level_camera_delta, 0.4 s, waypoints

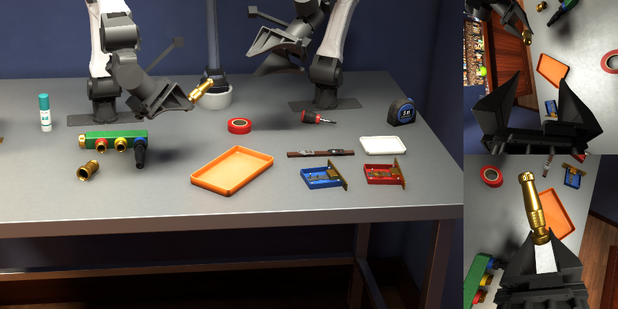R -89 721 1596, 66 75 7, 52 -38 -77, 30. L 65 664 1717, -58 55 -60, 25 82 51, 75. Camera 873, 1 47 88, 100 -2 0

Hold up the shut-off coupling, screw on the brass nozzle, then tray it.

R505500499499501498490 L423506474505497524500
